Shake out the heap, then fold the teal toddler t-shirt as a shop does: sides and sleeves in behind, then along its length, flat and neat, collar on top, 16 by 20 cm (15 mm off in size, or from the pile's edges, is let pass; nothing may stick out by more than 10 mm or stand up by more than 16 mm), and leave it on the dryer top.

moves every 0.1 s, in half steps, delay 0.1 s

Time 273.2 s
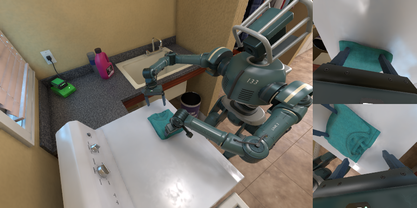C545 R492669414514595472406522527100e519631493 L514683373485595527412500452086e584634315

R498500500509530494500
R500500500507530494500
R498500500507530496500
R498500500507532496503
R498500500507532496500
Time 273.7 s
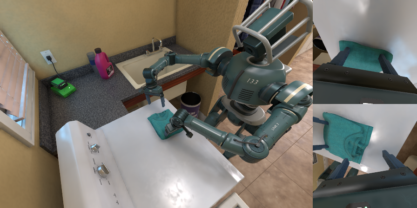C545 R491669414512596476420523555100e519631492 L514683373485595527412500452086e584634315

R498500500507532496500e497488497
R498500500507532496500
R498500500507532496500
R498502500509532496500
R498502500509532496503
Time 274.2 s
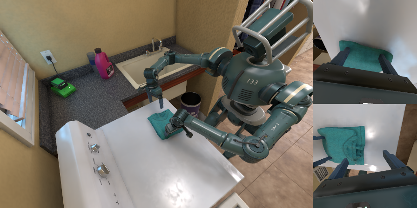C545 R491669414509598480441521578103e518629491 L514683373485595527412500452086e584634315

R498500500507532496500
R500500502507532496500
R500502502507532494500
R500502500507532494500
R498502498507532496500
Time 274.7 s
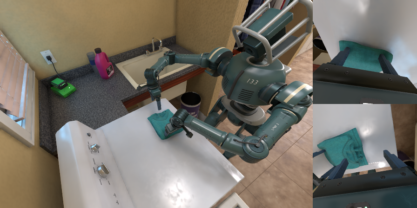C545 R491669415508599485468517593106e518628490 L514683373485595527412500452086e584634315

R498502498506532499500
R500502500504534501500
R500502500504534501500
R500504498506532499500
R500506498506532499500
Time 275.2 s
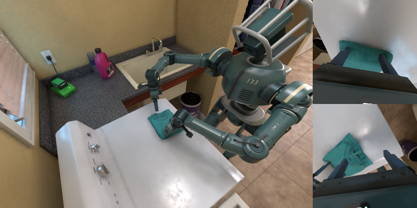C545 R491669414504599489499512599106e517628489 L514683373485595527412500452086e584634315

R500506498506534499500
R502506498504534499503
R502506498504532499500
R502508498506530499500
R502508498506530499500
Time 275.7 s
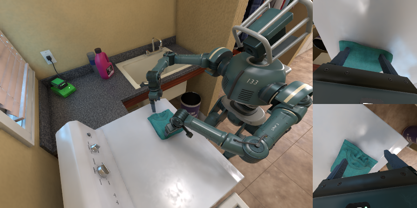C545 R492671414503600492530507595109e517628487 L514683373485595527412500452086e584634315

R500508498506532501500
R502508498504530501500
R502508498504528499500
R502510498504528499500
R501512496502528502500
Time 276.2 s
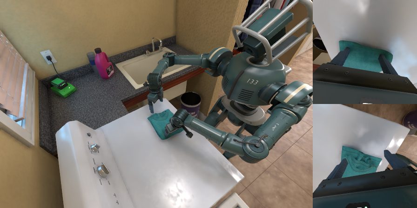C545 R492673413501600497555502583109e516629485 L514683373485595527412500452086e584634315

R501514496502528502500
R502514498502528502500
R502516498502526502500
R501518496502526502500e499500496
R501518496502526502500
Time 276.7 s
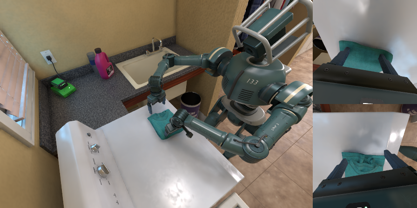C545 R493677412499600499575501566109e516630484 L514683373485595527412500452086e584634315

R501516496502524502500
R503516495502522502500
R501516496502522502500
R502514498502522500500
R500510500502520500500
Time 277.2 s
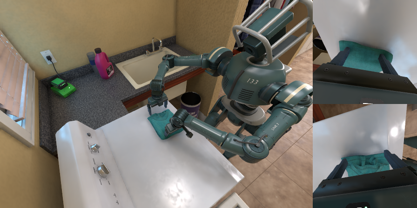C545 R494681411498600502588501548109e515631482 L514683373485595527412500452086e584634315

R500506500502512500500
hold
hold
hold
R498506498
R500512498
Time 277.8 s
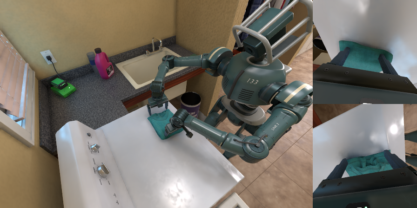C545 R494682411498600503591500541109e515632482 L514683373485595527412500452086e584634315

R500514498
R500512498500500502500
R498508498
hold
hold
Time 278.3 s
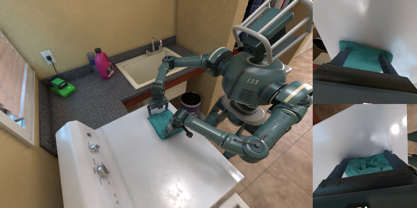C545 R494685411498600503591501541109e515633481 L514683373485595527412500452086e584634315

R500502500
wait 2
R498504500
R498506500
R500506500
R500506500
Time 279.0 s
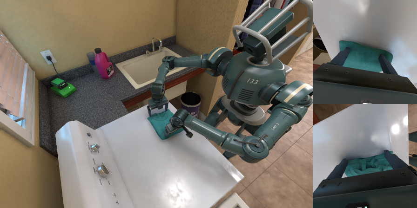C545 R494685411498600503591501541109e516633481 L514683373485595527412500452086e584634315

hold
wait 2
R496504499 L497508497
R493506495 L493508495
R490504494 L490508494
R488504494 L490506492
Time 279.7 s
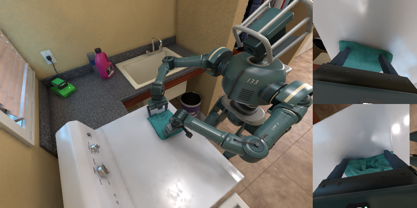C545 R493686410498600503591501541109e515633480 L513683372486595527412501452086e584634316

R487506495 L488506491
R486504493 L486508491
R484504491 L486506491
R484506491 L486506491
R486504493 L486506491
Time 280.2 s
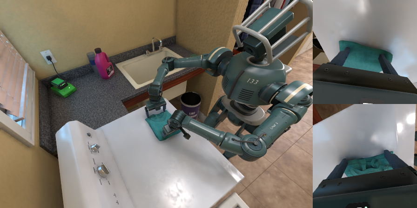C545 R489686408498600503591501541109e515633478 L510683371486595527412501452086e583634317

R486504493 L486506491
R486506493 L488506492
R487504495 L488506492
R488504494 L490506492
R491504496 L490506494
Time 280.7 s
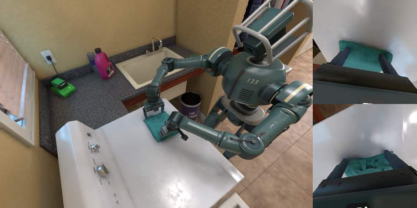C545 R486686407498600503591501541109e514633475 L507683369486595527412501452086e581634319

R493504497
hold
hold
hold
L500496498500500500500
L499488496500500502500
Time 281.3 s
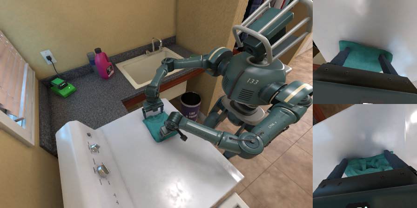C545 R486686406498600503591501542109e514633475 L507683369486595527412501452086e581633319

L499482496502500502500
L501476496502500502503
L502478498502500502503
L498482500503500503503
L495488505505500503500
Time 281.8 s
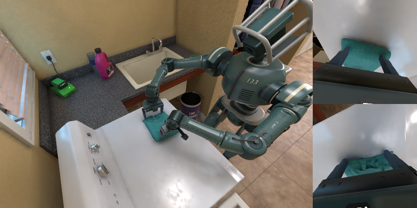C545 R486686406498600503591501542109e514633475 L507677368484594529412500452090e582631317

L492492512507500505504
L487496524510502506500
L481496533512502508503
L477496542514502509500
L475496545514504509503
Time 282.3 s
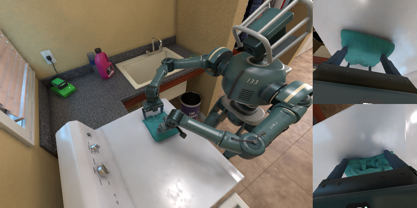C545 R486686406498600503591501542109e514633475 L503675375479590539412499453097e581633319

L475498543512504509500
L477498542512502509503
L479498536510500508500
L482498529508502506500
L486502522505502505500
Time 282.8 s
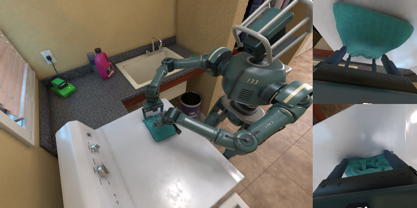C545 R486686406498600503591501542109e514633475 L497675385473583548411497455103e578636325

L490508519505500503500
L491512514
L492516512502500502500
L494516510502502502500
L495514507
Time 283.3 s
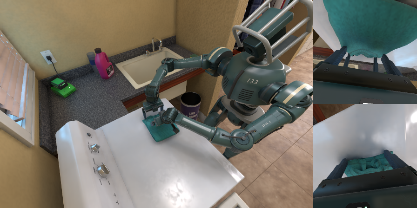C545 R486686406498600503591501542109e514633475 L495678389472581551410497456103e577639327

L497508505
hold
hold
L500504500
L500506500
L500508500502500502500
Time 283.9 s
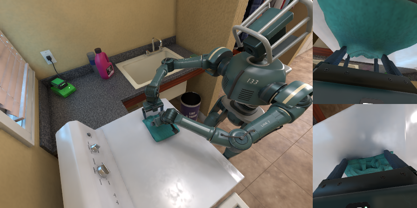C545 R486686406498600503591501542109e514633475 L495679390472581551410497456103e577640328

L500510500
L500510500
L498508500
hold
L500502500
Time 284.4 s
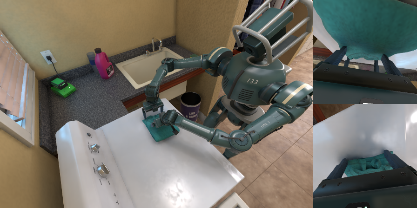C545 R486686406498600503591501542109e514633475 L495681390471581552410497456103e578641328

hold
hold
L498502500
L497502503
L495502507
L495502507502498502500
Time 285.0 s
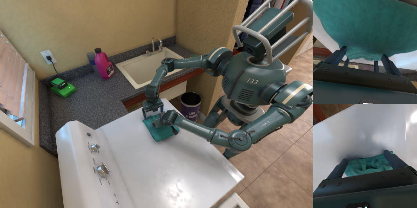C545 R486686406498600503591501542109e514633475 L495681391472581552410497456103e577641329

L495502507
L495502507
L495502507
L495502507502500502500
L495502505
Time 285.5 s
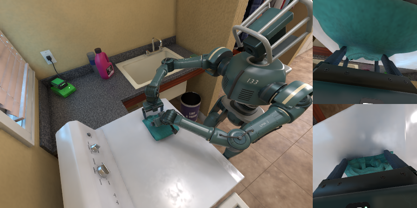C545 R486686406498600503591501541109e514633475 L494681393470579553411497455103e577642330

L497502505
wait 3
L498500500
hold
L500502498
hold
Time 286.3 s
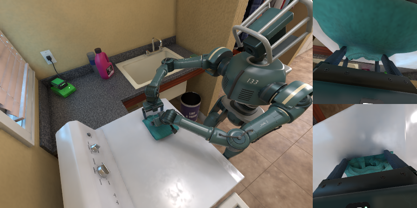C545 R486686406498600503591501541109e514633475 L493681393470579554411497455103e577642330

L501502496498502500500
L501500496
L501500494
L503500493498500498500
L503496495
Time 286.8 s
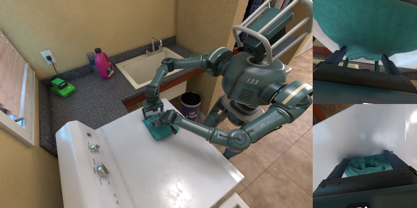C545 R486686406498600503591501541109e514633475 L494681392471580553411497456103e577641329

L503490495498502498500
L503482495498502500500
L503474495496502501500
L503474495496504501500
L503478493496504499493
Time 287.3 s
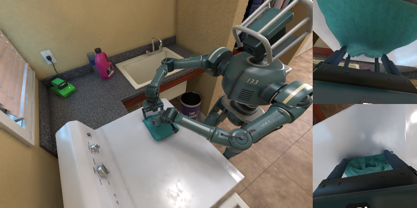C545 R486686406498600503591501541109e514633475 L495676391472581551410495458103e577638328

L505482495494506501500
L508484498495508503488
L513488501495512505500
L515490503493514506493
L519490504491516506500
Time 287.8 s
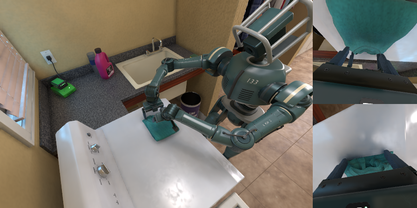C545 R486686406498600503591501541109e514633475 L498672390473583549406490466082e577635326

L522490505492518508493
L522490505490520509500
L522492505490520509492
L522492507490520509500
L520494506492520508493
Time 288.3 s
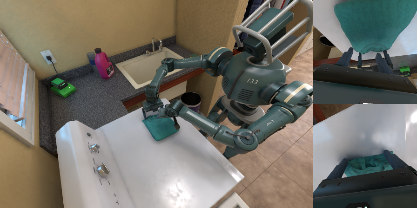C545 R486686406498600503591501541109e514633475 L504669392475585546403480485067e579633323

L517494504491518506500
L513496503493514506500
L507496503495508503500
hold
L500500500
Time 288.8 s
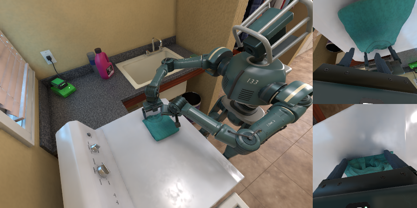C545 R486686406498600503591501541109e514633475 L507668392476587543403475496060e579632323

hold
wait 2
R498498500500500498500 L502502502495506505497
R498492500 L504502501490514509494
R498484502498500498500 L507500503486516509500
R500480502496500499497 L511498504484516510497
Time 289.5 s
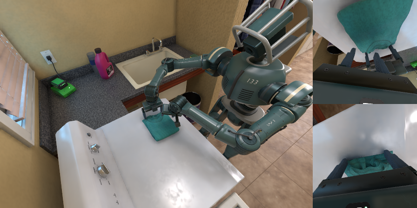C545 R485685406499600503591500541109e514633475 L508669392475588541404471504054e579630322

R498478502498500498500 L512498506484518512500
R498480502497498497497 L512500506484518512497
R498484500495496497500 L513500503482518512500
R497486503496492499496 L513500505482518512500
R497484505494488501500 L512498506482518512500
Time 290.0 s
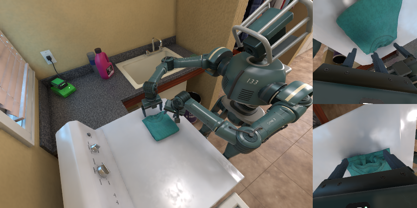C545 R485679407501600499590500543100e514631477 L511668394471590531411462524048e579627322

R497484505492486500496 L511500504484520512495
R495484507491484498500 L511498504484520512500
R495484505489480498496 L509500502482518512497
R493484506487478499500 L507500503482518510500
R495486507487476499495 L505500503482518510497
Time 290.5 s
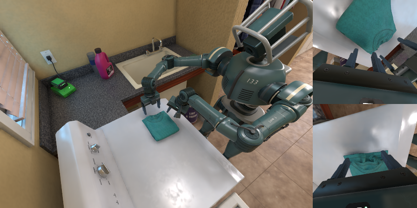C545 R484675408502600490582504557091e515630481 L514668395465591522421458546040e578624323

R495488507487474499500 L502500502482518512500
R495486507485472497496 L502500500482518512497
R495488507483472498500 L500500502482518510500
R495488507483472498496 L499500504480518511497
R495490507485470497500 L499500506478520513500
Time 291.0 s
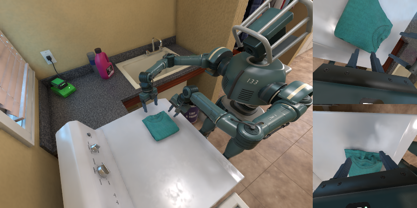C545 R483671410508597478565512575079e517631487 L514668395458590513435460565031e577620325

R497490505485470499496 L497502507478520513497
R499492504485472499500 L495502505478520513500
R498494502485474497496 L495502507478520513497
R500494500485474497500 L496502509478520511500
R502496500485474499495 L494502510478518511497
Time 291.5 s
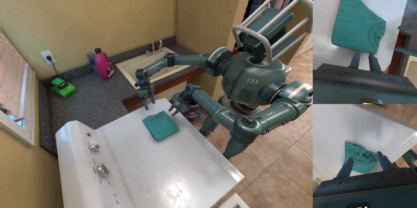C545 R482669412517593467544523587070e518632488 L513669397448586504454468583025e576616328

R502498500484476502500 L492502510478518513500
R502500498482480504496 L492502512480518513497
R501504496483480506500 L492502512480518511500
R501504496483480506495 L494504512482518510497
R501506496483480506500 L492504512484516510500
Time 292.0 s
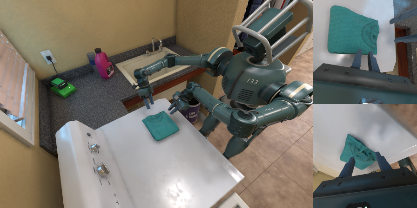C545 R482669411522588457524538589057e519634491 L511669400439579497472482594016e574614333

R503506495481480506496 L492504512484514510497
R503508495481480506500 L492504512486512509500
R505508495481480504495 L492504512487512507497
R503510495482480504500 L492504512489510507500
R503510495483480506496 L491504512491508506500
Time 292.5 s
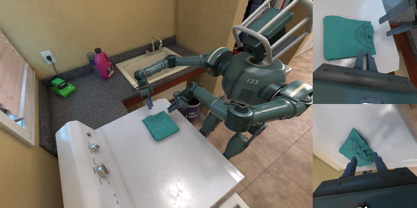C545 R483671409526580447505554584047e520638493 L510670403432573495485493599010e572613338

R505510495481480506500 L491506512493504506500
R505510495481480506496 L488508511495500507500
R505510497482480504500 L484510510497498507500
R505512495482480504495 L482512510497498505497
R505510495483480506500 L479514509497500505500
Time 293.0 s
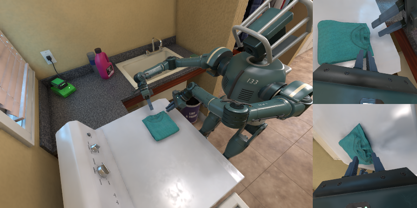C545 R484673408533572439486567573035e521642493 L506672406428569493487497599010e571614343

R505508495483482506496 L478514509497500507500
R503508497482482504500 L479514509
R503508497484482504495 L481514508499498504495
R503506497485484506500 L481510504497498505500
R505504497487484505500 L487508505e497500515
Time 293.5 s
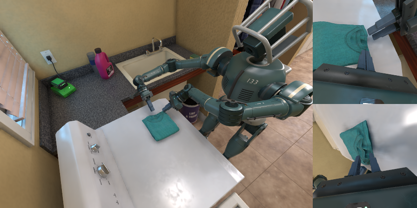C545 R485676407540564435471577558025e521645491 L501676409425565491487499599000e569618348

R502502500492490502500 L493504504498500502500
R500500500
hold
hold
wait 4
R504500499 L498504500
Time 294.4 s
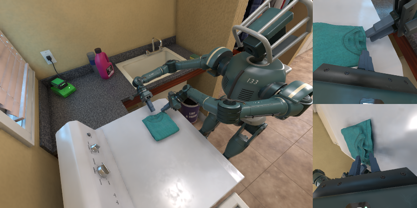C545 R486676407543561434467579552025e521646490 L499677410424564490486500599000e569617350

R505502497498500500497 L497508503500498500500
R505506495498502500500 L497512505500496500500
R505506493 L495512505500496500500
R506506492 L495512503500496500500
R508506492 L495514505500496500500
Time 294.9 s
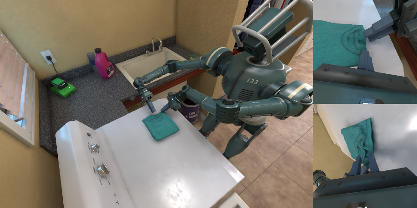C545 R487677406542561433467579551022e522647490 L498679410424564488484500599000e568620352

R508506492 L495514505500496500500
R506506492498502500500 L495512505500496500500
R505506495498502500497 L497510503500496500500
R503504497 L497508503500496500500
L498506500
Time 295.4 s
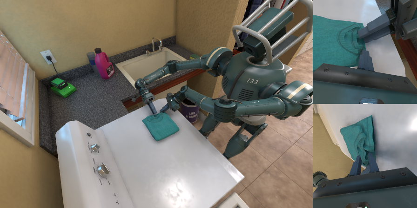C545 R489678404542560432468580551019e522648491 L497683412425564485480500598000e568622356

hold
hold
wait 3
L498500500
L498502500
L496504501
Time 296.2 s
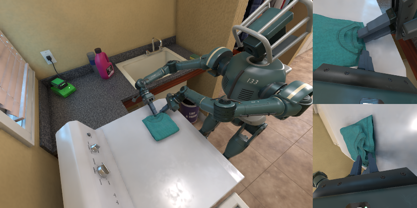C545 R489679404542560432468580551019e522648491 L496683412425564485479500598000e568623356

L496504499
L496504499
L496504499
L496504499
hold
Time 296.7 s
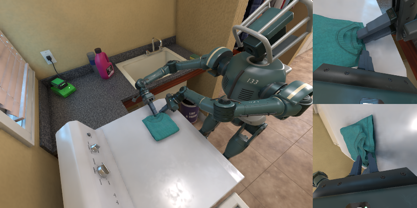C545 R489678404542560432468580551019e522648491 L496684412425564485479500598000e568623356

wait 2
L500506498
R500502498 L498506498
R501502494500500498500
R504504491
R504504489
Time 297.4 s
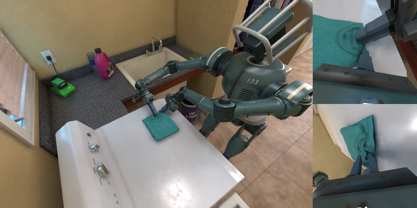C545 R489679403542560432468580551019e522648490 L495684411425564485479499598000e568623356

R504506489
R503506493 L498508498
R501508496
R500508498
R500508498
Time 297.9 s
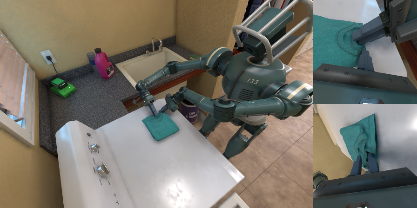C545 R490680401542560432468580551019e522649489 L495684411425564485479499598000e568623356

R501504496
R501502496
R503502495
R503502493
hold
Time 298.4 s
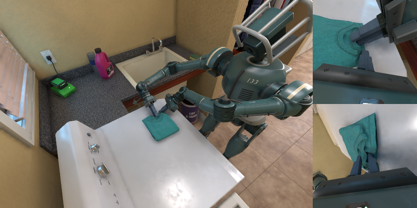C545 R491681400542560432468580551019e522649489 L495684411425564485479499598000e568623356

R501500496
hold
hold
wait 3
R496502499
hold
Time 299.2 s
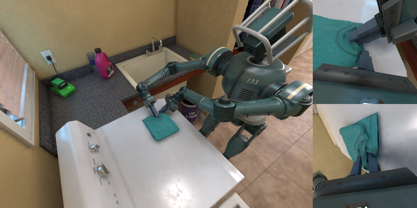C545 R491681399542560432468580551019e522649489 L495684411425564485479499598000e568623356

hold
R500502500
R502502498
hold
R503500495
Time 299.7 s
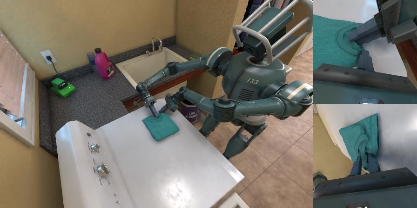C545 R491681399542560432468580551019e522650489 L495684411425564485479499598000e568623356

R503500495
R503502495
R503502495
hold
hold
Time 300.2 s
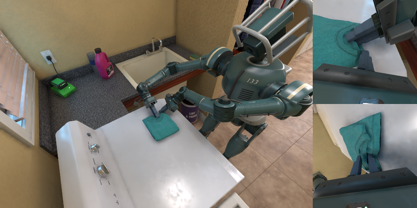C545 R492681398542560432468580551019e522650488 L495684411425564484479499598000e568623356

hold
R498500500502500500496
R498500500502500500491
hold
R500500500
R498498500500500500497
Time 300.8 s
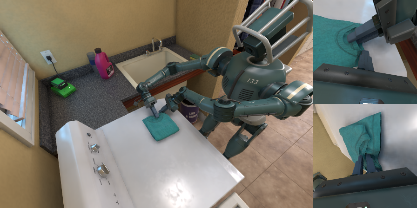C545 R492681398542561433468580552010e522649488 L495684411425564485479499598000e568623356

R498498502500500500497
hold
hold
R500502500500500500497
hold
